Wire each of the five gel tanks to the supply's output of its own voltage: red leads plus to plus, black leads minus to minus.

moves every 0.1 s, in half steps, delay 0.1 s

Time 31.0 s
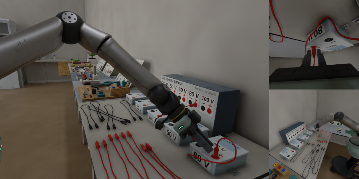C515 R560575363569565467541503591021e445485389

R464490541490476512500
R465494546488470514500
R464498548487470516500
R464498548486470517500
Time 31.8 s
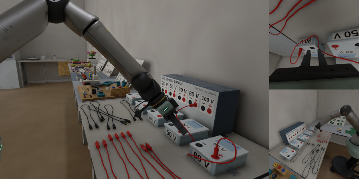C515 R544572383565575483496525597021e438469381

R465498546486468517500
R465498546487468516500
R464498548487470516500
R464498548487470516500
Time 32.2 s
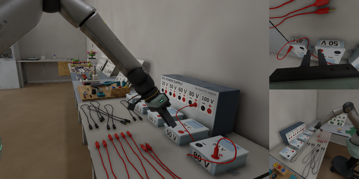C515 R536572393558581490470533589021e438464374

R465498546487470516500
R465498546487468516500
R465498546486468517500
R465496546486470517500e517500478
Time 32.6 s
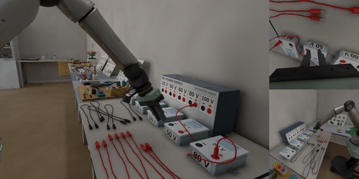C515 R528571404550586495445537575021e440463369

R465500549487470516500
R469504547487468516500
R472508549487468516500
R479512551487470516500
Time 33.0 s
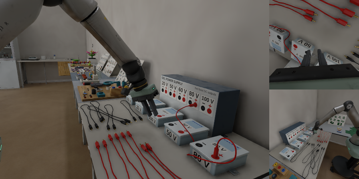C515 R521571414540591496425535556021e444465367

R482516556487470516500
R485520555487470516500
R486520553487470516500
R486520553487468516500
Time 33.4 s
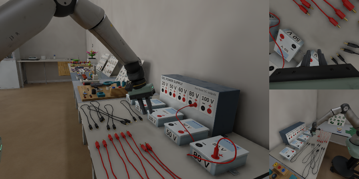C515 R517575426530595495410530533021e450473371

R484520554487468516500
R484520554487470516500
R485518555487470516500
R486520553487468516500
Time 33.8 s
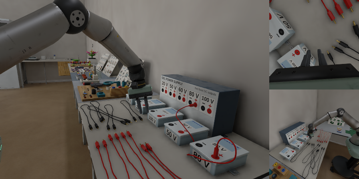C515 R513579438520598491402520507021e455485378

R485520555487468516500
R486520553488470514500
R487518552488472514500
R489516546488474511500
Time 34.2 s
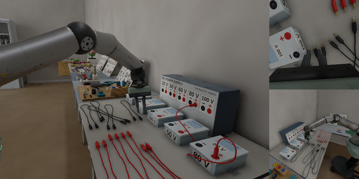C515 R510583450511598485402508482021e455502389

R491514535492480509500
R493508522496488507500
R498504511498494503500
hold
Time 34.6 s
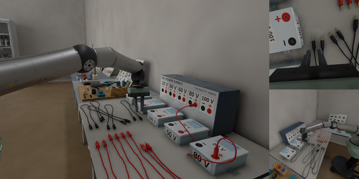C515 R508586457506598481405500469021e453514396

hold
hold
hold
R502504494
